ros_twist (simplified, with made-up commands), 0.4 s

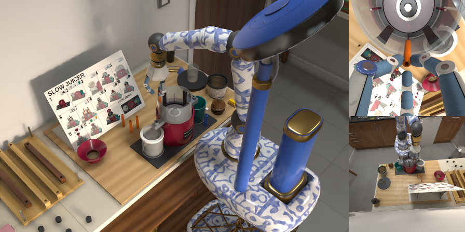R 425 120 280, 4 0 -100, -26 96 -1, 17, tips 0 -14 147, 12 7 147, -19 11 146. Base. Camera -516 971 1433, 49 -50 -72, -71 -71 0

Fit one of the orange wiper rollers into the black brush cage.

twist: {linear: {x: -0.001, y: -0.001, z: -0.025}, angular: {x: 0.00, y: 0.00, z: 0.00}}
gripper: {position: 0.002}
thumb: {thumb_x: 0.000, thumb_y: 0.000, thumb_z: 0.000}
index: {index_x: 0.000, index_y: 0.000, index_z: 0.000}
middle: {middle_x: 0.000, middle_y: 0.000, middle_z: 0.000}
cmd_vel: {linear: {x: 0.000, y: 0.000}, angular: {z: 0.000}}
